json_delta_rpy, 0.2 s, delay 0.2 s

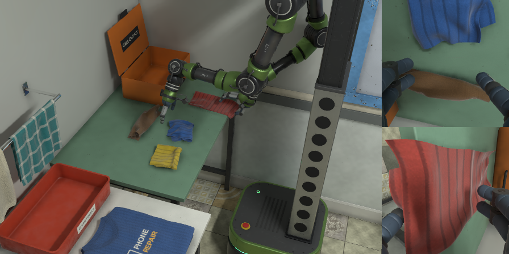R 354 -108 5, 81 0 -59, 59 0 81, 78, tips 0 -46 145, 12 48 147, -12 48 147. L 561 180 103, 21 -14 -97, -1 99 -14, 79, tips 0 49 145, 12 -48 146, -12 -47 147. Base. Camera -161 1843 1401, 27 -75 -60, -94 -35 1

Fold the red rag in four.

{"right": {"position": {"x": -4.2, "y": 0.5, "z": 1.8}, "rotation": {"roll": 0.3, "pitch": 0.7, "yaw": 0.0}, "grip": 0.56, "thumb": {"thumb_x": 0.0, "thumb_y": -6.8, "thumb_z": 0.1}, "index": {"index_x": 0.0, "index_y": 5.9, "index_z": -1.0}, "middle": {"middle_x": 0.0, "middle_y": 6.1, "middle_z": -1.0}}}
